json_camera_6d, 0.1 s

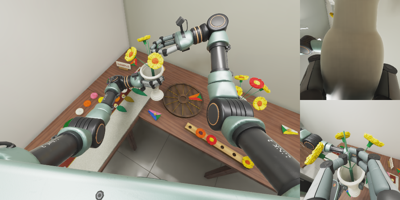R 19 -197 568, -94 26 22, -7 -78 62, 0, tips 0 -3 144, 12 5 145, -12 5 145. L 51 -118 668, 95 -17 -26, 1 -83 56, 42, tips 0 34 143, 12 -22 143, -12 -28 144. Base. Camera 823, 0 -55 -84
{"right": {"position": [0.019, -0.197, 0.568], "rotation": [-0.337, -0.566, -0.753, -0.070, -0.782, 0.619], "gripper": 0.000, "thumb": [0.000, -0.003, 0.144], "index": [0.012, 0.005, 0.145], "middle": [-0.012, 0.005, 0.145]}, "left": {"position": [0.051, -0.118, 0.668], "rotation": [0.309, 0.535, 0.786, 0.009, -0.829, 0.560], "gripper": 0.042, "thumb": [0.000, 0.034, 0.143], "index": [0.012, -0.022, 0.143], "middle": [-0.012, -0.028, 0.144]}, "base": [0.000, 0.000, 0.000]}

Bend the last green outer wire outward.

{"right": {"position": [0.034, -0.196, 0.574], "rotation": [-0.240, -0.586, -0.774, -0.123, -0.773, 0.623], "gripper": 0.000, "thumb": [0.000, 0.003, 0.141], "index": [0.012, 0.000, 0.143], "middle": [-0.012, 0.001, 0.143]}, "left": {"position": [0.051, -0.118, 0.667], "rotation": [0.309, 0.530, 0.790, 0.007, -0.831, 0.556], "gripper": 0.027, "thumb": [0.000, 0.003, 0.134], "index": [0.012, -0.006, 0.139], "middle": [-0.012, -0.004, 0.137]}, "base": [0.000, 0.000, 0.000]}
